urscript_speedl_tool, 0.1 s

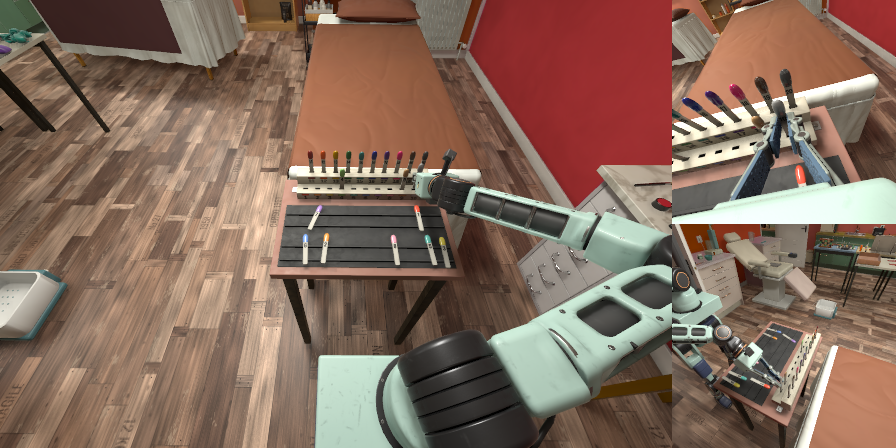R 268 612 654, 0 57 82, 100 0 0, 13. Base. Camera 713, 0 80 61, 100 0 0

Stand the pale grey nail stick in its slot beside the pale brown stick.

speedl(in_tool([-0.029, 0.002, 0.020, -0.04, 0.04, 0.03]), a=5)
rq_move(240)
set_base([0.000, 0.000, 0.00])
